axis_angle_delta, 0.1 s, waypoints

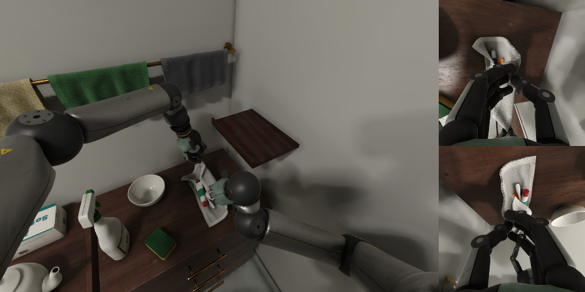R 494 -68 166, 54 14 -83, -27 96 -1, 1, tips 0 -7 146, 23 -2 145, 0 12 149, -23 -2 145. L 675 5 167, 10 -23 -97, 34 -91 25, 2, tips 0 7 143, 23 -4 145, 0 -12 147, -23 -4 144. Base. Head -8 42. Camera 139 -12 706, 73 -10 -67, -14 -99 0

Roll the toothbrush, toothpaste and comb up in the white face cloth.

right position: 0.0 0.0 0.0; rotation: -0.45 0.65 -0.62 0.8; gripper: 0.0; thumb: 0.0 1.2 -0.5; index: 0.0 0.1 0.0; middle: 0.0 -1.2 -0.4; ring: 0.0 0.1 0.0
left position: 0.0 0.0 0.0; rotation: -0.97 -0.26 -0.02 0.8; gripper: 0.0; thumb: 0.0 -0.5 -0.3; index: 0.0 0.0 0.0; middle: 0.0 0.7 -0.2; ring: 0.0 0.0 0.1
base: 0.0 0.0 0.0
